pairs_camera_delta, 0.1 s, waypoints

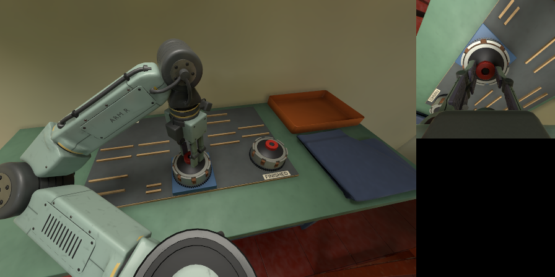R -50 45 447, 0 70 72, -78 -45 44, 37. Base. Camera 1312, 0 -70 -71

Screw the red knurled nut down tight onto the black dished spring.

position x=+0 y=+1 z=+1 rotation rx=+0.0 ry=+4.5 rz=+4.6 grip=-10 | base forward=+0 left=+0 turn_left=+0.0
